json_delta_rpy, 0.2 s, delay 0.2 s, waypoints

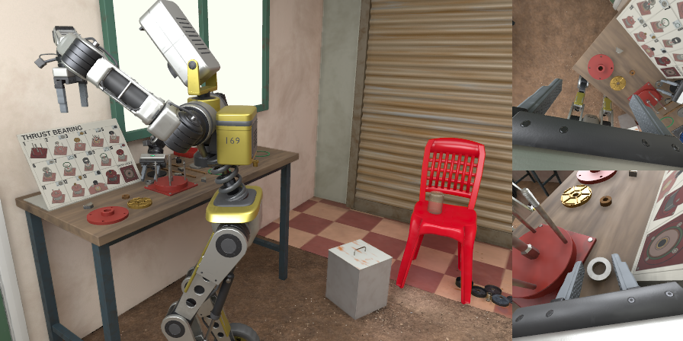R 376 -328 22, -6 81 -59, 100 7 0, 46. L 445 58 394, 0 0 -100, 0 -100 0, 110. Base. Camera -274 1267 591, 11 -95 -31, -99 -11 0

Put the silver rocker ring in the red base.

{"right": {"position": {"x": 0.0, "y": 0.0, "z": -6.0}, "rotation": {"roll": -0.5, "pitch": -0.2, "yaw": -0.1}}, "left": {"position": {"x": -0.4, "y": 0.7, "z": 0.8}}, "base": {"forward": 0.0, "left": 0.1, "turn_left": 0.0}}
